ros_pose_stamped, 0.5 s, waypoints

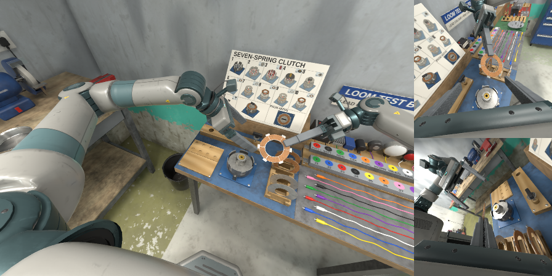R 573 -107 207, -44 79 -43, 55 -15 -82, 2. L 550 34 225, 30 -64 -71, -90 -43 0, 127. Base. Camera 131 27 633, 63 24 -74, 35 -94 0
right_pose: {position: {x: 0.5726, y: -0.1070, z: 0.2066}, orientation: {x: -0.756, y: -0.379, z: 0.022, w: 0.533}}
right_gripper: {position: 0.0025}
left_pose: {position: {x: 0.5499, y: 0.0341, z: 0.2254}, orientation: {x: 0.782, y: -0.493, z: 0.322, w: 0.205}}
left_gripper: {position: 0.1266}
base: {forward: 0.0000, left: 0.0000, turn_left: 0.000}

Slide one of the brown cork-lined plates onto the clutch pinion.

right_pose: {position: {x: 0.5734, y: -0.0569, z: 0.1992}, orientation: {x: -0.718, y: -0.231, z: 0.110, w: 0.647}}
right_gripper: {position: 0.0000}
left_pose: {position: {x: 0.5501, y: 0.0348, z: 0.2252}, orientation: {x: 0.782, y: -0.493, z: 0.322, w: 0.205}}
base: {forward: -0.0006, left: -0.0002, turn_left: 0.000}
